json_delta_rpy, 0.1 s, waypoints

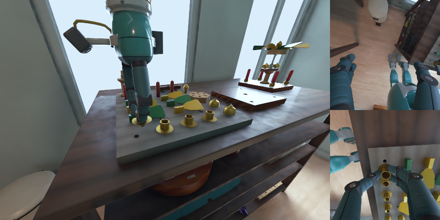R 361 -125 74, 0 0 -100, 97 -22 0, 12, tips 0 -15 145, 12 13 147, -12 14 146. L 473 244 298, 0 0 -100, 0 -100 0, 126, tips 0 75 145, 12 -74 147, -12 -74 147. Base. Head -35 25. Camera 175 -52 169, 74 -52 -42, -57 -82 0

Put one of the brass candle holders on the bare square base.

{"right": {"position": {"x": -15.5, "y": -91.7, "z": 27.2}, "rotation": {"roll": 0.0, "pitch": 0.1, "yaw": 0.0}, "grip": 0.00, "thumb": {"thumb_x": 0.0, "thumb_y": 12.7, "thumb_z": -5.2}, "index": {"index_x": 0.0, "index_y": -9.9, "index_z": -3.6}, "middle": {"middle_x": 0.0, "middle_y": -8.6, "middle_z": -3.0}}, "left": {"position": {"x": -0.4, "y": -0.4, "z": 1.0}, "rotation": {"roll": 0.0, "pitch": -0.3, "yaw": 0.1}}, "base": {"forward": 0.2, "left": 0.2, "turn_left": 0.0}, "head": {"pan": 0.1, "tilt": 0.0}}
